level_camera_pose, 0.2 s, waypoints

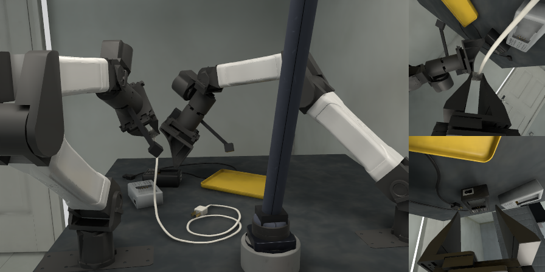R -72 294 997, -59 81 5, -9 0 -100, 75. L -124 187 865, 23 47 85, -89 46 -1, 19. Camera 363, 0 22 98, 100 2 0
R482574499441581505491500400075 L469547466523547585411546499019

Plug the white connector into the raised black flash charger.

L471546466522546586411547498014
